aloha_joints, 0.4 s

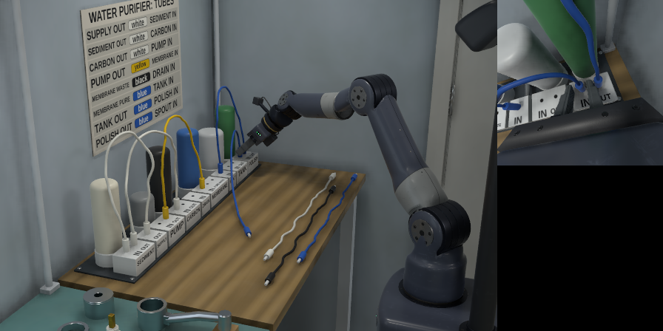R joints 34 46 55 35 44 -51, 691 -315 875, 71 0 -70, 0 -100 -1, 26. Torso joints 300. Base. Camera -53 1498 1526, 35 -87 -34, -93 -37 0
[0.590, 0.811, 0.957, 0.612, 0.771, -0.894, 0.24, 0.300, 0.000, 0.000, 0.000]

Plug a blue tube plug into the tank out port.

[0.595, 0.634, 1.177, 0.607, 0.750, -0.893, 0.24, 0.300, 0.000, 0.000, 0.000]
